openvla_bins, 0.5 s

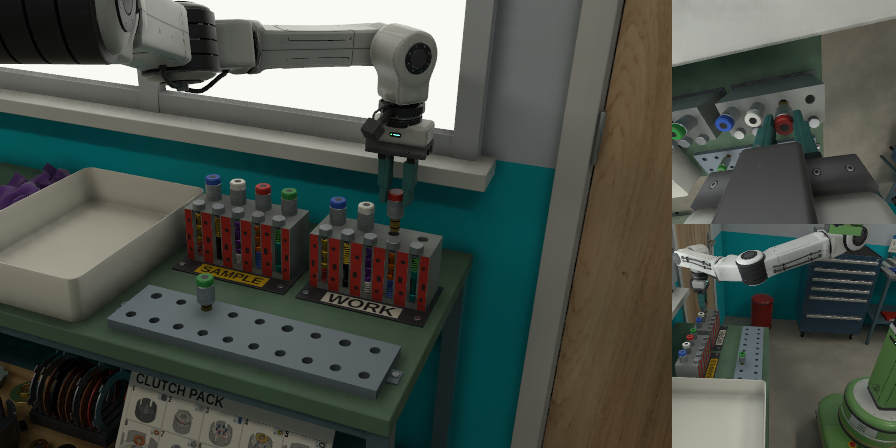R 96 -46 1163, -2 90 43, 93 18 -33, 27. Base. Camera 1434, 2 -90 -44

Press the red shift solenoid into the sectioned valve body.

127 150 139 128 128 128 43 128 128 128
